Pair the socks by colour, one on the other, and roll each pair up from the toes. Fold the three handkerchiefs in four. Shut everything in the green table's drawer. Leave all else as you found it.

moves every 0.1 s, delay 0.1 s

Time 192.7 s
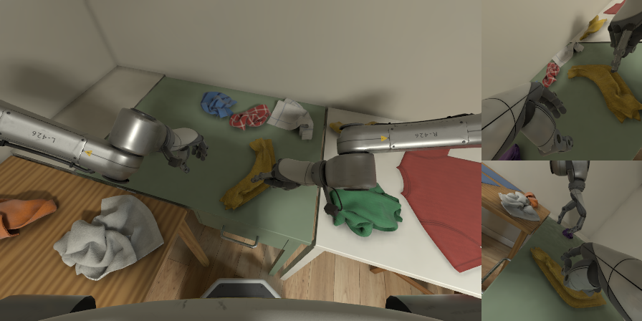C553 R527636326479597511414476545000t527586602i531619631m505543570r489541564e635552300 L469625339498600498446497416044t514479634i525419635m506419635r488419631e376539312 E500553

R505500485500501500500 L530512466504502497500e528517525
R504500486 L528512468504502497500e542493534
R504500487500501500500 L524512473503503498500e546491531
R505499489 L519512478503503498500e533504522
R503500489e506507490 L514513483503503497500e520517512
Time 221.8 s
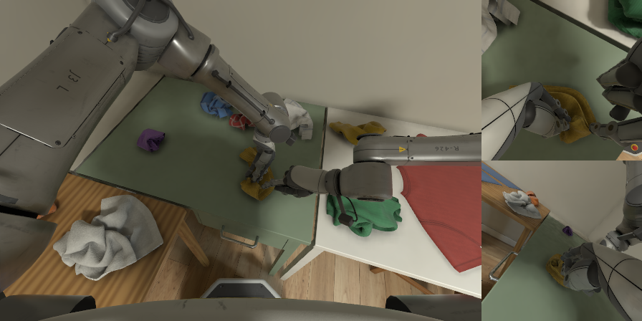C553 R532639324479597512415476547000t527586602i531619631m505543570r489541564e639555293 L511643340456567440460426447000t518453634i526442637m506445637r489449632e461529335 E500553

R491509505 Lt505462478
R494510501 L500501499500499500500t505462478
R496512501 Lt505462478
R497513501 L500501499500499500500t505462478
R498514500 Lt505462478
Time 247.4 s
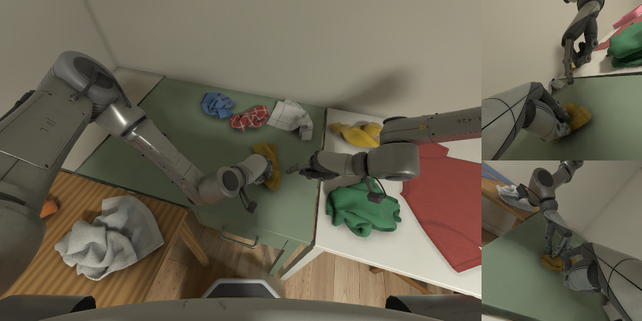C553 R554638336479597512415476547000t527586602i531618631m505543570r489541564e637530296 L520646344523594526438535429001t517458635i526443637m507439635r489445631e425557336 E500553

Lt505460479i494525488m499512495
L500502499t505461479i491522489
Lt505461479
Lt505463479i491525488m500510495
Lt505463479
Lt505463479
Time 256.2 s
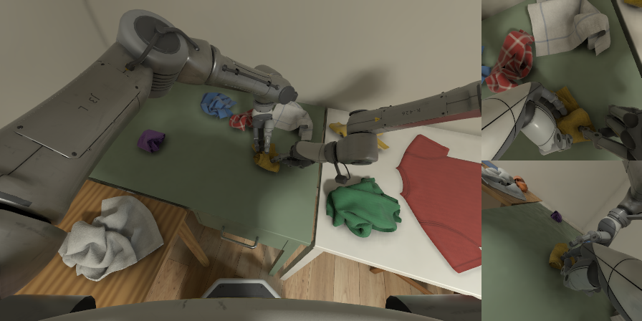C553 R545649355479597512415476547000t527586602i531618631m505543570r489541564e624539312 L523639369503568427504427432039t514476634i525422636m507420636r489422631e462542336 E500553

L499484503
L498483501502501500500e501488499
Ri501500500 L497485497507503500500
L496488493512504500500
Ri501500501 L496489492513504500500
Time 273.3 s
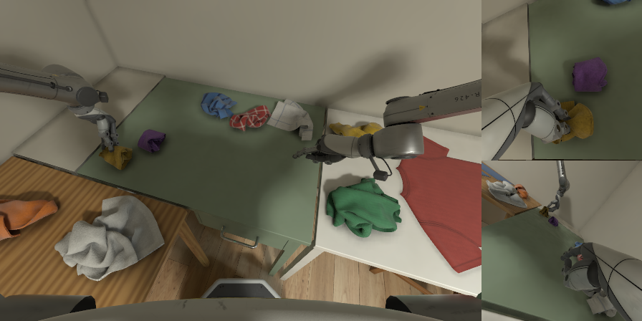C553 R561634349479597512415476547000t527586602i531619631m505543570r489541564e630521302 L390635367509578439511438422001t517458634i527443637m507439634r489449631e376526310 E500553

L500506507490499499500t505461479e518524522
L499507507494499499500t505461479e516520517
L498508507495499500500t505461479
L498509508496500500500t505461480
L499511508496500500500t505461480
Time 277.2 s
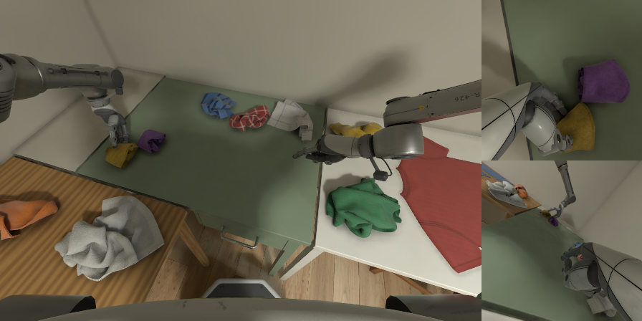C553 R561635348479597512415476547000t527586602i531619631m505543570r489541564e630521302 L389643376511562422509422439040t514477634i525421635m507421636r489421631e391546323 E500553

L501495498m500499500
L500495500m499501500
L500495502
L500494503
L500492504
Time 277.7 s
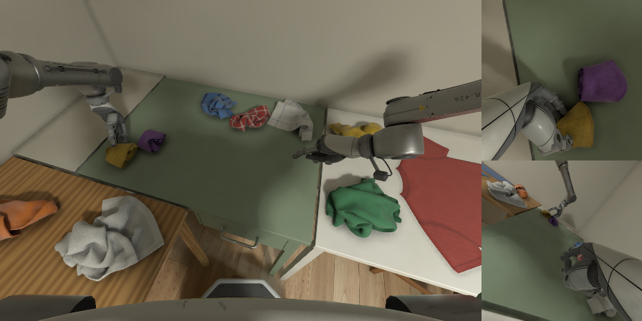C553 R561635348479597512415476547000t527586602i531619631m505543570r489541564e630521302 L389641377511562422509421439040t514477634i525421635m506421636r489421631e391546324 E500553

L499489505
L499485505
L499482504
L500476502e505490502
L500474500e502488502
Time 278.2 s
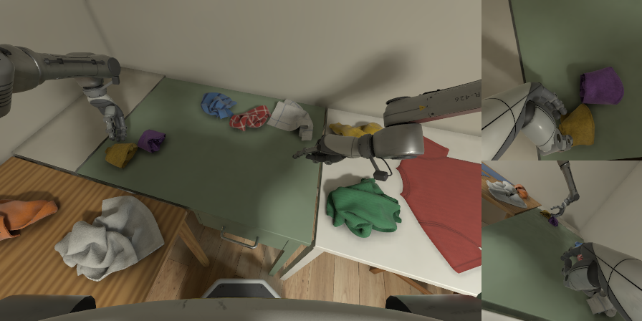C553 R561635348479597512415476547000t527586602i531619631m505543570r489541564e630521302 L389634380511562422509421439040t514477634i525421635m506421636r489421631e392542324 E500553

L500482499e503493502
hold
hold
hold
hold
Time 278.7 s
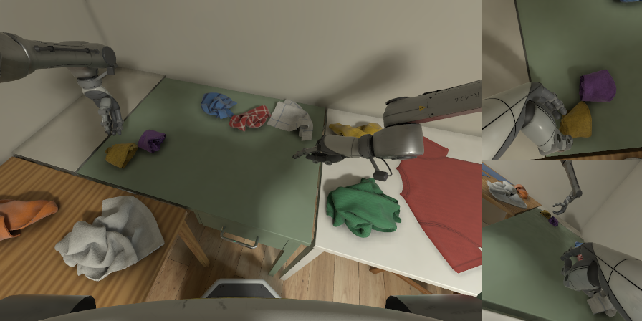C553 R561635348479597512415476547000t527586602i531619631m505543570r489541564e630521302 L389628380511562422509421439040t514477634i525421635m506421636r489421631e392539324 E500553

hold
L500498497
hold
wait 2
Rt499497504m501500500 L501499498
Rt495481519i498498501m500497511r500498506
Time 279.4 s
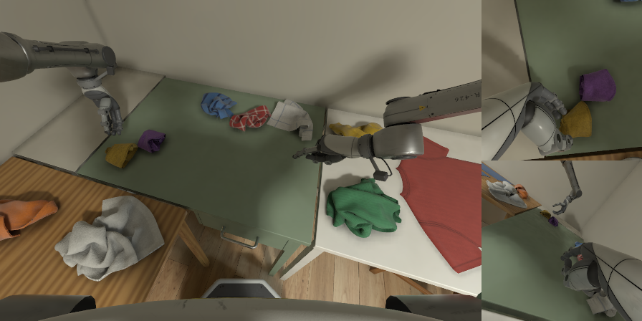C553 R561635348479597512415476547000t527586602i531619631m505543570r489541564e631521302 L389628380511562422509421439040t514477634i525421635m506421636r489421631e392539324 E500553

Rt490455531i496496503m500514545r500500533
Rt486429529i495494504m500551562r499526560
Rt487426512i496495502m501562547r498565557
Rt492450499m501546517r500569530
Rt496475495m501524501r501543505
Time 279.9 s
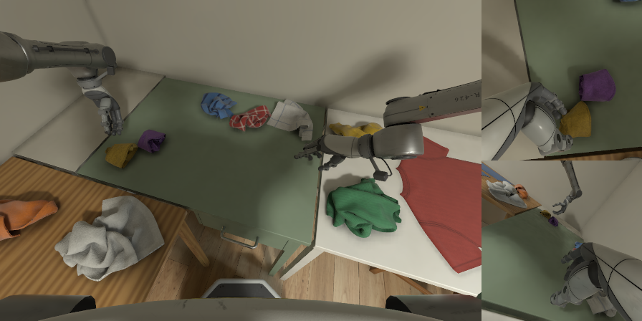C553 R561635348479597512415476547082t511505637i525612635m506594635r488584632e630521302 L389628380511562422509421439040t514477634i525421635m506421636r489421631e392539324 E500553

Rm500514500r501517498
hold
hold
R501498499499502500500t501506501i500494501m500495500r500498500 L511488503504503500500t500497500i500503500m500504499r500503500
R501496498499504500500t501509501i500491501m500491500r500494500 L522477508509505500500t501495500i500505500m500506499r500505500
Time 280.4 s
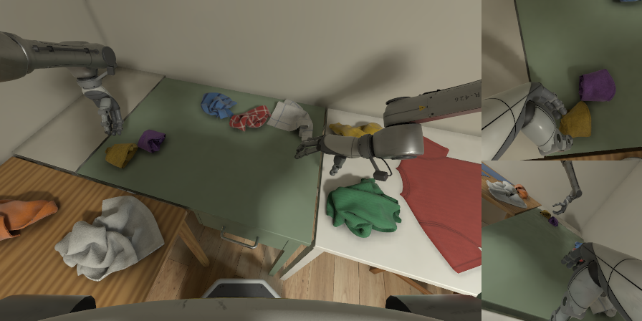C553 R561635348479597512415476547104t509490633i525612635m506612635r489613632e631521301 L389628380511562422509422438040t514477634i525421635m506421636r488421631e391537323 E500553

R502494497499504501500t502511501i500489501m500489500r500491500 L528471510512505501500i500505500
R503494497498505501500t502510500i500490500m500490500r500490500 L530474510511505501500t501496500i500504500m500504500r500504500
R502494498498506501500t502510500i500490500m500490500r500490500 L532480510511506500500t500497499m500501500e505479499
R501495498498506500500t502510500i500490500m500490500r500490500 L533488510511505500500t501486497i499508498m500503499
R502494498498506500500t502510500i500490500m500489500r500490500 L535493510510505500500t500499500i500501500m500501500
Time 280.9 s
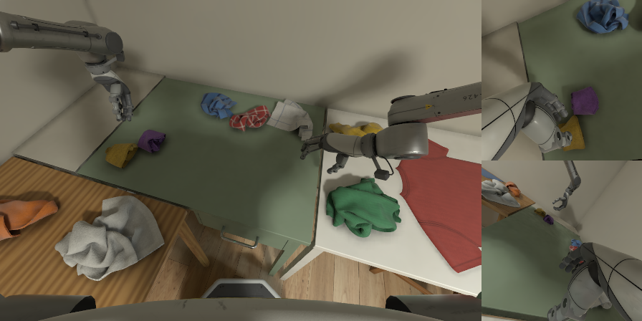C553 R562632348479597510420477556072t511507634i525594636m506595635r489598632e633520298 L405616387502577436502436423026t515470633i525428635m506428635r489427631e390522320 E500553

R502493497497507501500t502510500i500490500m500489500r500490500 L537496509509505499500t500496499i500503499m500502500
R502493497497507501500t502510500i500490500m500489500r500489500 L540498509509505498500t499506502i501497501m500499501
R502492498498508501500t501508500i500495500m500495500r500490500 L543499508509505498500e515495508
R501492498498508501500t500502500i500496500m500496500r500495500 L545500507509505499500e519493509
R502493497497508501500t500498500m501500500r500497500 L547500507509505499500i500499500e520496510
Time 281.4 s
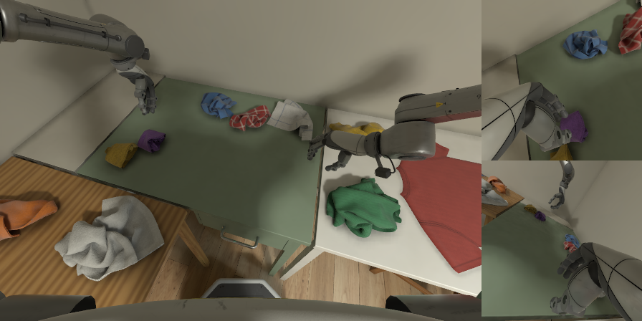C553 R563629347479597509429479567043t514522634i525580636m506581635r489581632e636519293 L426616393498586449493449414025t515470634i525429635m506428635r489428631e397518322 E500553

R502493497497508501500t500505499i500495499m500497499 L549501507509505498500e520499510
R501492498497508501500t500501500i500499500m500499500 L549500507509505498500e522498510
R500492498497509501500t500502500i500499500 L549500506509505498500e524499511
R500492498497509501500i500502500 L550501506509505499500e526500511
R501492497497509501500 L550501506509505499500e527502511
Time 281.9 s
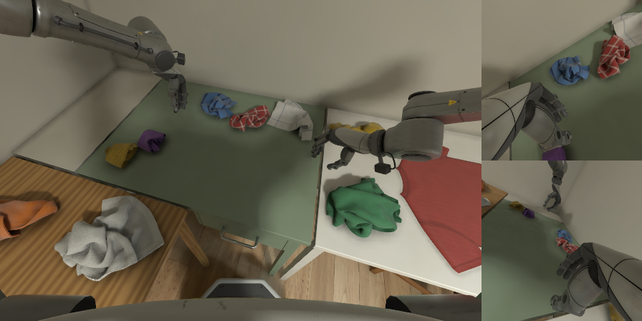C553 R564625346479598506441482579039t514523634i525577636m506579635r489580632e640520288 L452616398495593464484464408026t515471635i525429635m506428635r489428631e408515327 E500553

R501492497497509501500 L549501506509506498500e527504511
R500493497497509501500e507508491 L547502506509506498500e527505510
R499493497497509501500e506508493 L546502507509505498500e528507510
R499493498497509500500e504507495 L546503507508504498500e529510510
R498493498497508500500e503505497 L547504508506504498500e531514510
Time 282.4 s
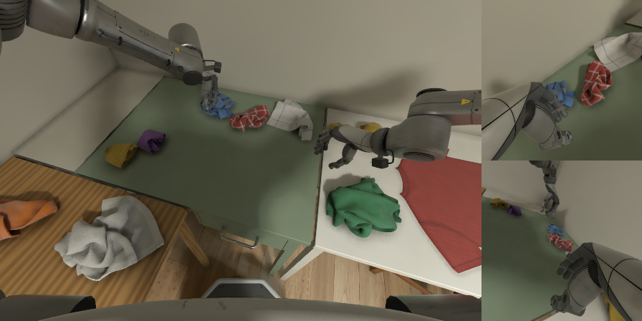C553 R564621345478597504455486588040t514523634i525579635m506579635r489580632e643523282 L478618402494598479474479406026t515471635i525429635m506428635r489428631e423517333 E500553

R499493498497508501500 L550506509505505498500e535518510
R499493498497509501500 L552507510505505497500e538521510
R498494498497509501500 L552509510505504497500e540523508
R498494498497508501500 L551510510505504498500
R498494498497508501500 L549511509505505498500
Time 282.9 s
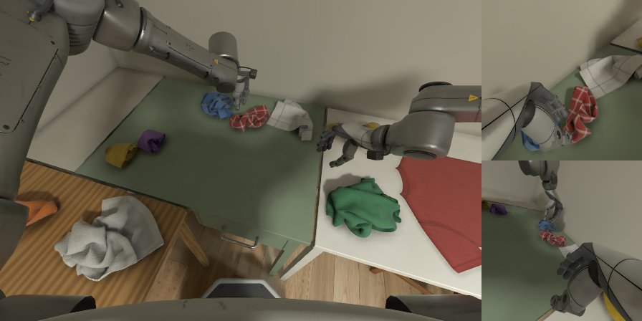C553 R564618345477597502470491595040t514523634i525579635m506579635r489580632e644524280 L505622408496599488466487407026t515471635i525429635m506428635r489428631e442527337 E500553

R498494498497508501500 L547511508505505498500
R498494498497507500500 L541512508506505498500e537528500
R497495498498506500500 L535512507506504498500
R497495498498506501500 L527512505505504497500
R497496498498506501500 L520513503505504497500
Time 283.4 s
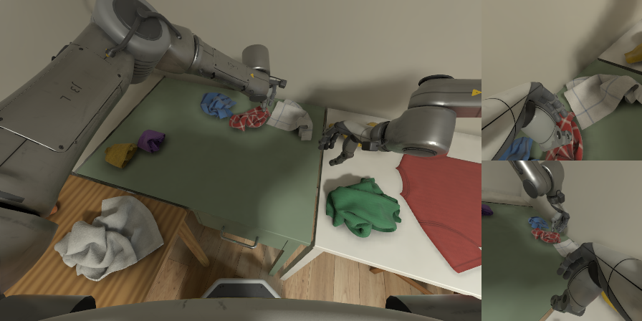C553 R563616344475597500483496598040t514523634i525579635m506579635r489580632e644524280 L528629413499600496457496410026t515471635i525429635m506428635r489428631e459540337 E500553

R498496499498506500500 L512513503
R497496499498506500500 L507513502
R498496498498505500500 L504514501
R498497498498504500500 L503513500
L500507499
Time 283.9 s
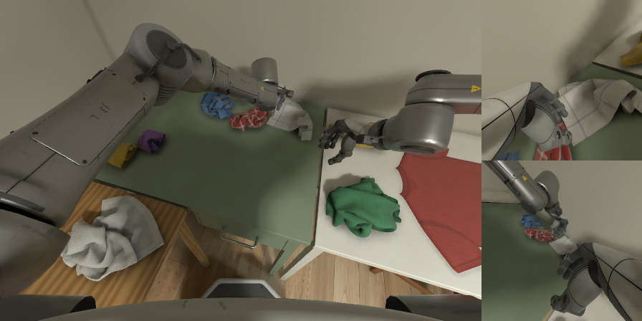C553 R563614344474597499493500600040t514523634i525579635m506579635r489580632e644524281 L534636415500600499455500411026t515471635i525429635m506428635r489428631e464549335 E500553

L499501498
hold
hold
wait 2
L498499498
R498498499 L497499498
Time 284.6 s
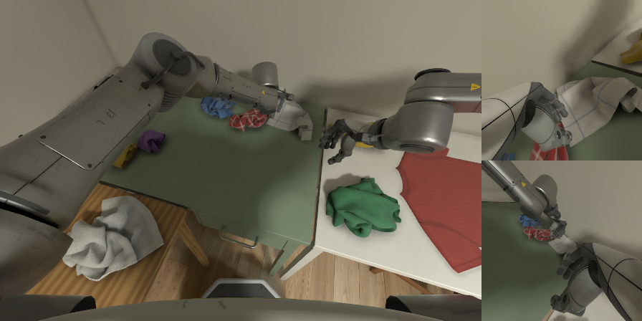C553 R562614344474597498495500600040t514523634i525579635m506579635r489580632e643524281 L535638415500600500455500411026t515471635i525429635m506428635r489428631e464550335 E500553

hold
hold
hold
L499503498
L500507498
L500511498500501500500
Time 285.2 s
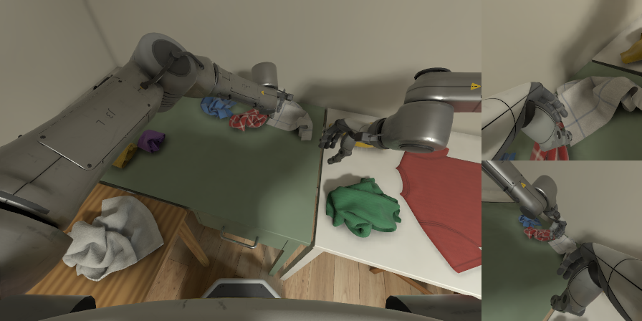C553 R562614344474597498495500600040t514523634i525579635m506579635r489580632e643524281 L534639415500600500455500411026t515471635i525429635m506428635r489428631e465551335 E500553

L500513498e510515496
L501514498e512516495
L501514498
L500512498
L500509498
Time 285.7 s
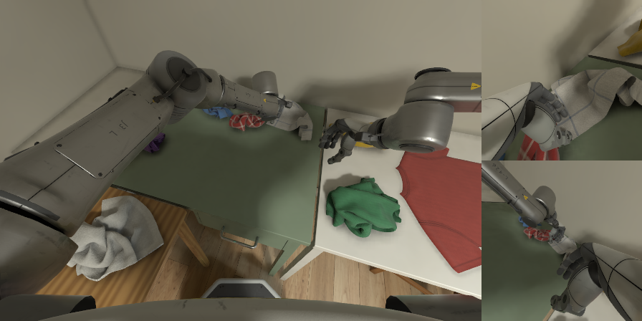C553 R562614344474597498495500600040t514523634i525579635m506579635r489580632e643524281 L535647415500600499454500411026t515471635i525429635m506428635r489428631e468558333 E500553

L499505497
hold
hold
hold
Lm501500500
L499501498t501496500i500503500m500503500r500503500
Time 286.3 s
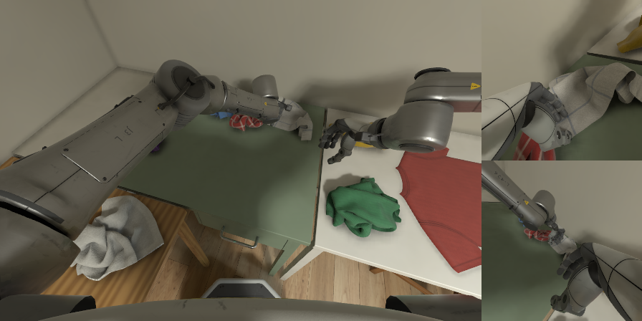C553 R562614344474597498495500600040t514523634i525579635m506579635r489580632e643524282 L536648415500600500454500411025t515470634i525429635m506428635r489428631e469560333 E500553

Lt501495500i500504500m500505500r500505500
L499502498t501494500i500505500m500505500
Lt501495500i500505500m500505500r500505500
L499502498t501494500i500505500m500505500r500505500
Lt501494500i500505500m500505500r500505500
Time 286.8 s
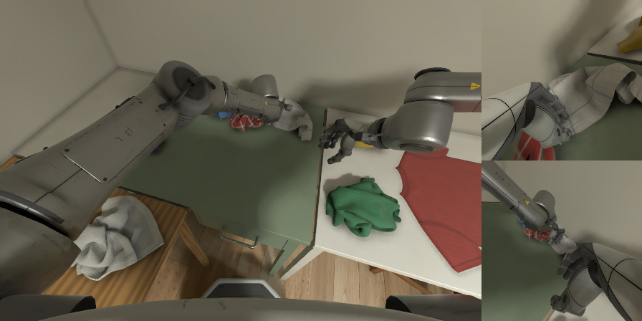C553 R562614344474597498495500600040t514523634i525579635m506579635r489580632e643524282 L536648416500600499454500411013t516465635i525436635m506436635r489435631e470560333 E500553

Lt501494500i500505500m500505500r500505500
Lt501493500i500505500m500505500r500505500
Lt501493499i500505500m500505500r500505500
Lt501492499i500506500m500505500r500505500
Lt501493500i500506500m500505500r500505500
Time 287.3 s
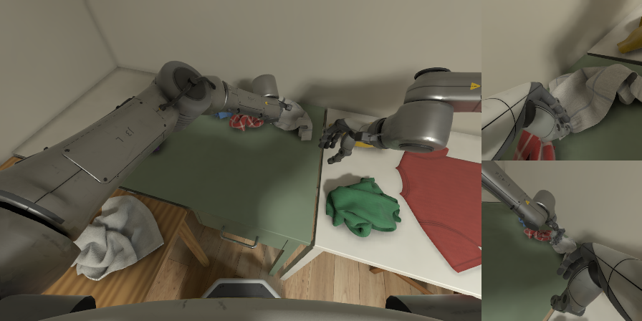C553 R562614344474597498495500600040t514523634i525579635m506579635r489580632e643524282 L536648416500600499454500411000t517459635i525443636m506443636r489443631e470560333 E500553

Lt500498499i500506498m500506499r500505500
Lt502482494i497511496m500506497r500504500
Lt504466485i495518492m499511494
Lt506454476i493523488m499513492
Lt506455477i494524488
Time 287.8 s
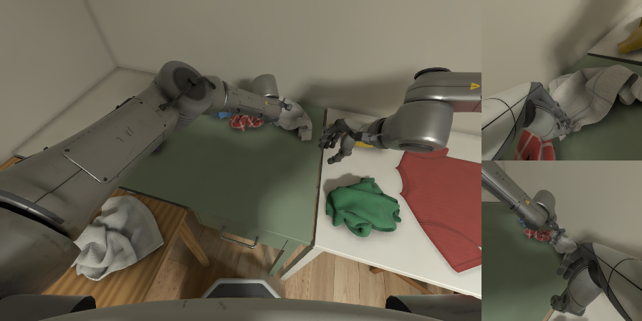C553 R562614344474597498495500600040t514523634i525579635m506579635r489580632e643524282 L536648416500600500454500411000t517459636i524445636m504447635r489449631e470560333 E500553

Lt506456477
L499502498t506458477m503510495
Lt506458477
L499502499t506458478
Lt506458478
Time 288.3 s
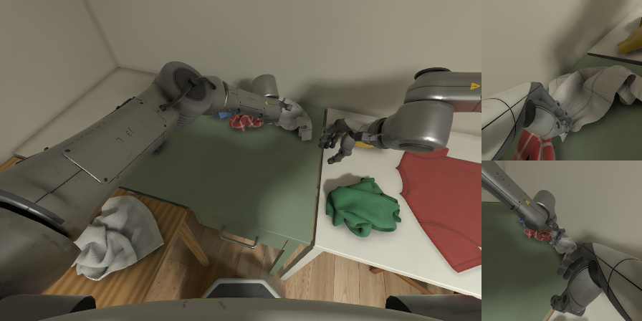C553 R562614344474597498495500600040t514523634i525579635m506579635r489580632e643524282 L536648416500600499454500411000t517456635i526445636m502448635r488450631e470560333 E500553

Lt506458477
L499502498t506458477
Lt506458477
L499502498t506458477
Lt506458477
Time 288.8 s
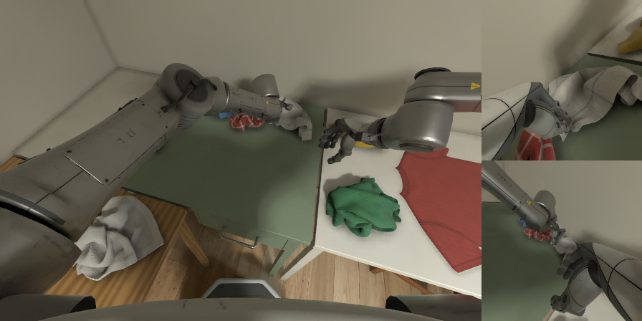C553 R562614344474597498495500600040t514523634i525579635m506579635r489580632e643524282 L536648416500600500454500411000t517456635i526445636m502448635r488450631e471561333 E500553

Lt506458477
Lt506458477
Lt506458477
Lt506458477
Lt506458477
Lt506458477
Lt506458477
L499497497t506458477
L499488496t506458477
L498479495t506458477
L497474493t506458477
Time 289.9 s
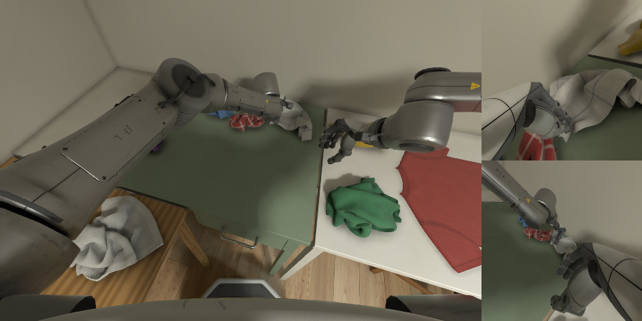C553 R562614344474597498495500600040t514523634i525579635m506579635r489580632e643524281 L536644415500600500454500411000t517456635i526445636m502448635r488450631e468556333 E500553

L497472490500499500500t506459477e491473505
L496471489499498500500t506459477e492471504
L495470487498497501500t506459477e492469502
L494469484498497501500t506459478
L493467482498497501500t504465480i492524488
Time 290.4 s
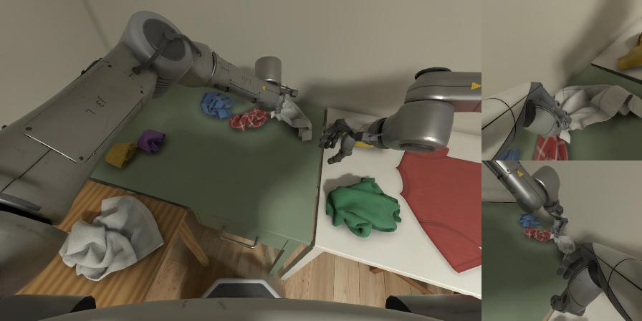C553 R562614344474597498495500600040t514523634i525579635m506579635r489580632e643523281 L535629410499600499457498410000t519449633i527445636m504453633r489450631e461539336 E500553

L491468481498497501500t504466481
L490469481498497501500t504467481e488469498
L490471481498497501500t504467481e490469496
L490473481497497501500t504467480
L490475482497497501500t504467480
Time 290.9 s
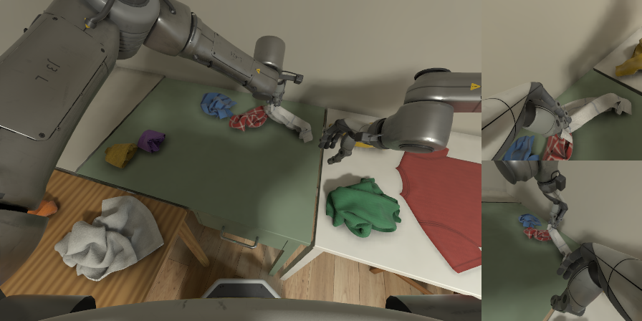C553 R562614344474597498494500600040t514523634i525579635m506579635r489580632e643524281 L530614401498600496463495407000t519448633i527444636m504454632r489450631e454522335 E500553

L488476484497497501500t504467481
L486478484497497501500t504467481
L484479485497497501500t504467481
L483479485497497501500t504467481
L482480486497497501500t504467481e488480493
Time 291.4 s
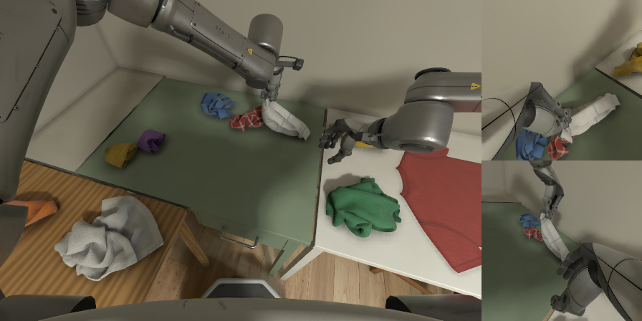C553 R562614344474597498495500600040t514523634i525579635m506579635r489580632e643524281 L523603393497600491468491406000t519448633i527444636m504454632r489450631e446510332 E500553

L481481486497497501500t504467481e488481493
L479483486497497501500t504467481e486483493
L478484486498497501500t504467481
L482488489498497501500t504467481
Lt504467481
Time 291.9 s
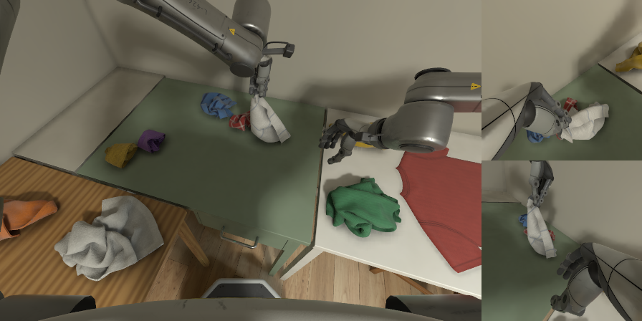C553 R562614344474597498495500600040t514523634i525579635m506579635r489580632e644524282 L514594386497599487474487404000t519448633i527444636m504454632r489450631e438500328 E500553

Lt504467481
Lt504467481
L499499499t504467481
Lt504467481
Lt504467481
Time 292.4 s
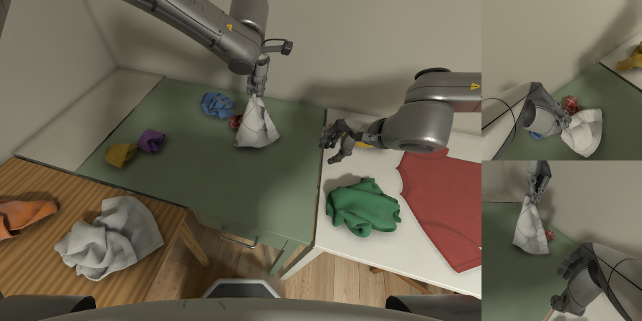C553 R562614344474597498495500600040t514523634i525579635m506579635r489580632e643524281 L513594386496599486474486404000t519448633i527444636m504455632r489450631e437500328 E500553

L498498499t504467481
Lt504467481
L499499500t504467481
Lt504467481
Lt504467481
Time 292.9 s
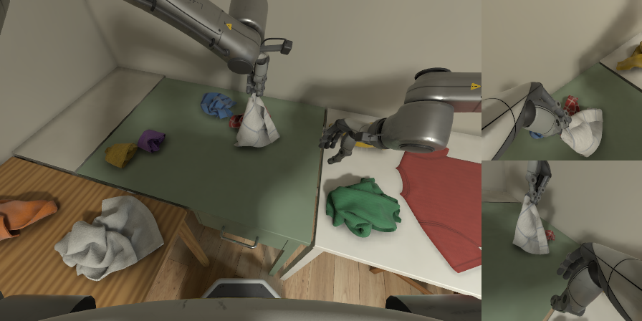C553 R562614344474597498495500600040t514523634i525579635m506579635r489580632e643524281 L513594386496599486474486405000t519448633i527444636m504455632r489450631e437500328 E500553

Lt504467481
Lt504467481
Lt504467481
Lt504467481
Lt504467481
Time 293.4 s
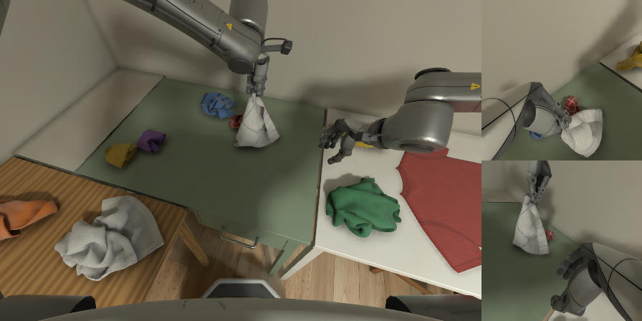C553 R562614344474597498495500600040t514523634i525579635m506579635r489580632e643524281 L513594386496599486474486405000t519448633i527444636m504455632r489450631e438500328 E500553

Lt504467481
Lt504467481
Lt504467481
Lt504467481
Lt504467481
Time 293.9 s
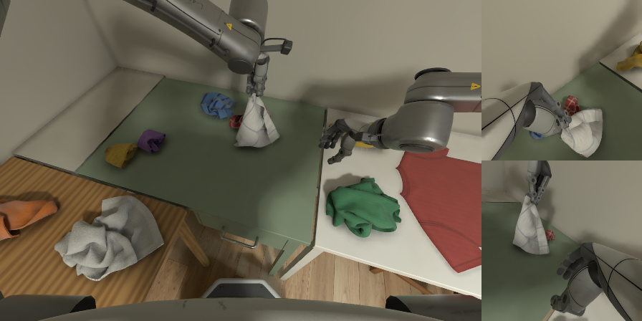C553 R562614344474597498495500600040t514523634i525579635m506579635r489580632e643524281 L513594386496599486474486404000t519448633i527444636m504455632r489450631e438500328 E500553

Lt504467480
Lt504467480
Lt504467480
Lt504467480
Lt504467480
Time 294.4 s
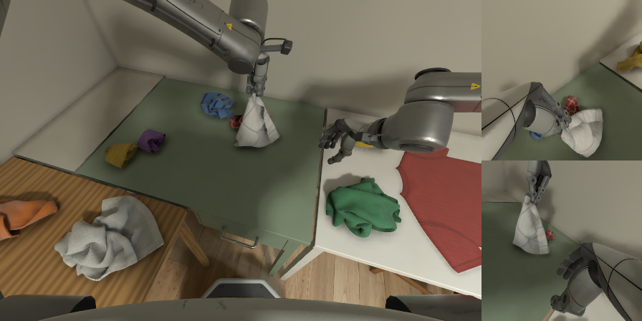C553 R562614344474597498495500600040t514523634i525579635m506579635r489580632e643524281 L513594386496599486474486404000t519448633i527444636m504455631r489450631e438500328 E500553

Lt504467480
Lt504467480
Lt504467480
Lt504467480
Lt504467480
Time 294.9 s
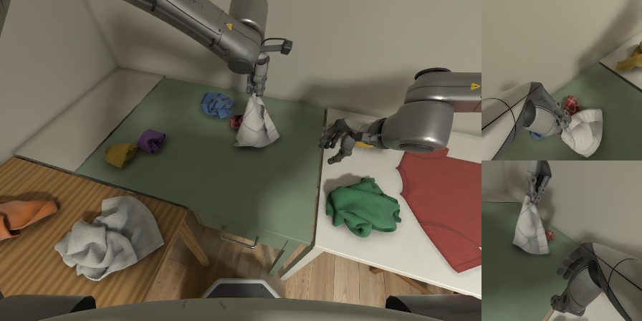C553 R562614344474597498495500600040t514523634i525579635m506579635r489580632e643524281 L513594386496599486474486405000t519448633i527444636m504455631r489450631e438500328 E500553

Lt504467480
Lt504467480
L499497498500499500500t504467480
L498491497500496500500t504467480
L497484496500493500500t504467480
L496478495500490500500t504467480
L496475494500488500500t504467480
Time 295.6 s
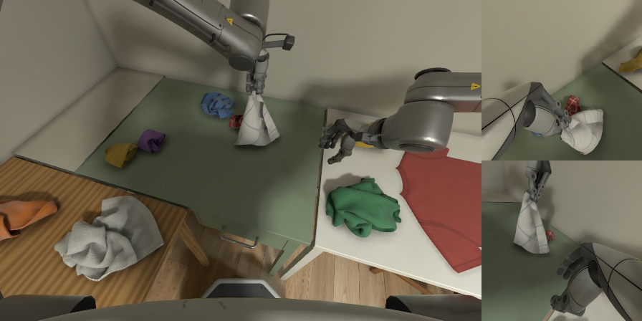C553 R562614344474597498495500600040t514523634i525579635m506579635r489580632e643524281 L512589386498599486481486403000t519448633i527444636m504455631r489450631e438496326 E500553

L495472494500486500500t504467480e507482490
L495470495500485500500t504467480e508481489
L495468494500485500500t504467480e508482489
L495468494500484501500t504467480e508483489
L495469494500484501500t504467480e509484489
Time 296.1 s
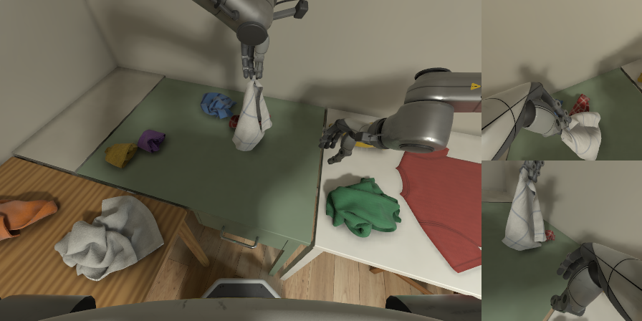C553 R562614344474597498495500600040t514523634i525579635m506579635r489580632e643524282 L510574383502599486507486401000t519448633i527444636m504455631r489450631e440485320 E500553

L495470494500485500500t504467480e509485489
L496472494500487500500t504467480
L496473494500488501500t504467480
L496477495500489501500t504467480
L497482496500491500500t504467480
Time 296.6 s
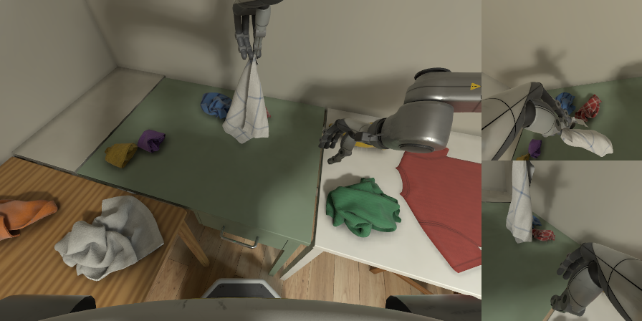C553 R562614344474597498495500600040t514523634i525579635m506579635r489580632e643524282 L509560381505599487532486406000t519448633i527444636m504456631r489450631e443478314 E500553

L498490498500495500500t504467480
Lt504467480
Lt504467480
Lt504467480
Lt504467480
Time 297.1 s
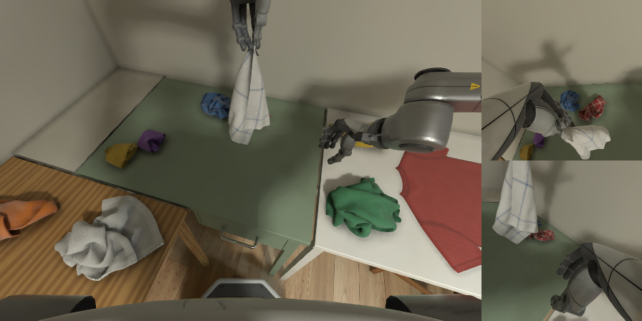C553 R562614344474597498495500600040t514523634i525579635m506579635r489580632e643524282 L508556380506599487538486409000t519448633i527444636m505456631r489450631e443477313 E500553

Lt504467480
L499499498t504467480
Lt504467480
Lt504467480
Lt504467480
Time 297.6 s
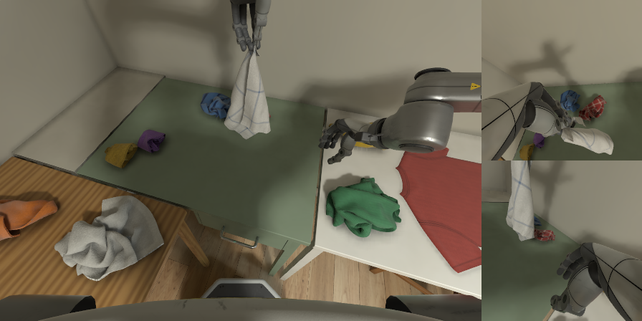C553 R562614344474597498495500600040t514523634i525579635m506579635r489580632e643524282 L508556380506599487538486409000t519448633i527444636m505456631r489450631e443477313 E500553

Lt504467480
Lt504467480
Lt504467480
Lt504467480
Lt504467480
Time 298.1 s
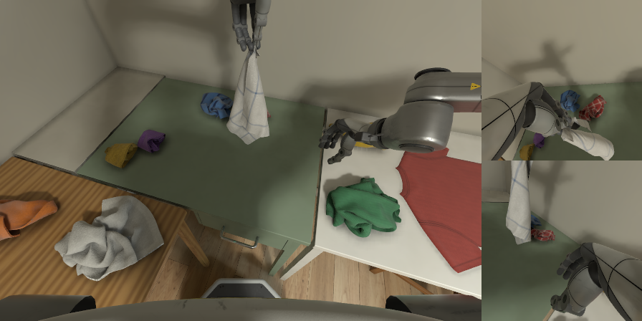C553 R562614344474597498495500600040t514523634i525579635m506579635r489580632e643524282 L508556380506599487538486409000t519448633i527444636m505456631r489450631e443477313 E500553

Lt504467480
Lt504467480
Lt504467480
Lt504467480
Lt504467480
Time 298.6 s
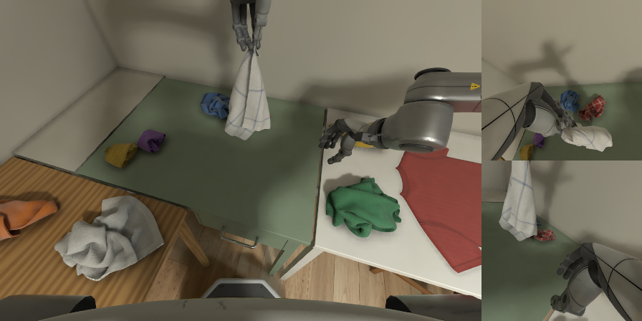C553 R562614344474597498495500600040t514523634i525579635m506579635r489580632e643524282 L508556380506599487538486409000t519448633i527444636m505456631r489450631e443477313 E500553

Lt504467480
Lt504467480
Lt504467480
Lt504467480
Lt504467480
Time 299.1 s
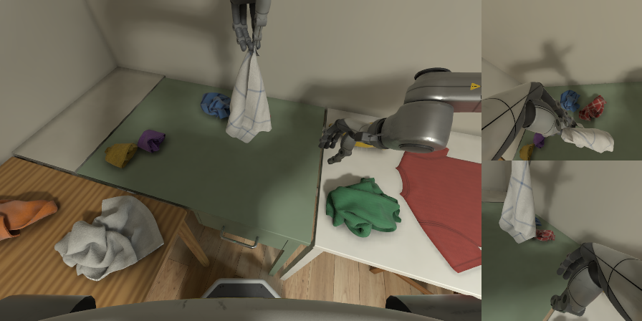C553 R562614344474597498495500600040t514523634i525579635m506579635r489580632e643524282 L508556380506599487538486409000t519448633i527444636m505456631r489450631e443477313 E500553

Lt504467480
Lt504467480
Lt504467480
Lt504467480
Lt504467480
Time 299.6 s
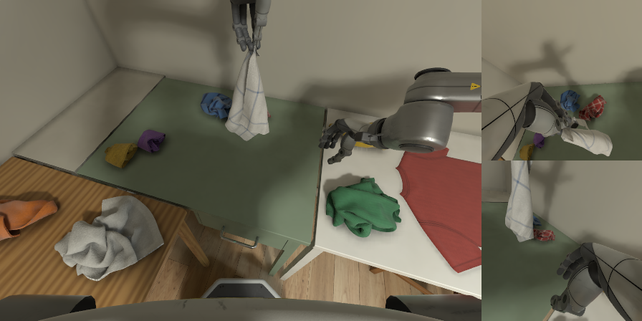C553 R562614344474597498495500600040t514523634i525579635m506579635r489580632e643524282 L508556380506599487538486409000t519448633i527444636m505456631r489450631e443477313 E500553

Lt504467480
Lt504467480
Lt504467480
Lt504467480
Lt504467480
